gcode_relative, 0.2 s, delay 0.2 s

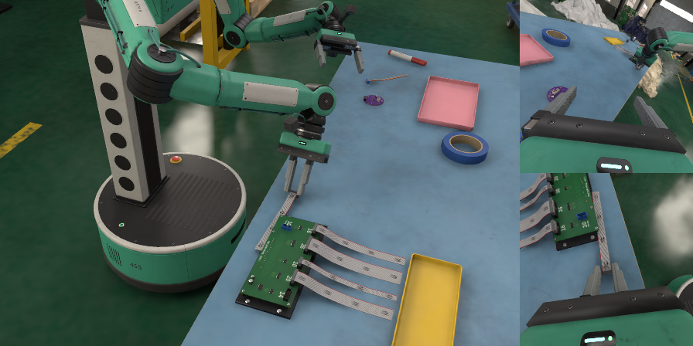R 614 -436 25, -4 -56 -83, -100 8 -1, 22. L 597 52 101, 42 -85 -32, -82 -51 25, 110. Camera 886 -1382 841, -28 74 -62, 94 35 0

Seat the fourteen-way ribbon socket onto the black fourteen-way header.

T1 G91 G1 X-3.2 Y6.2 Z8.4 A0.0 B0.0 C0.0 S0.4
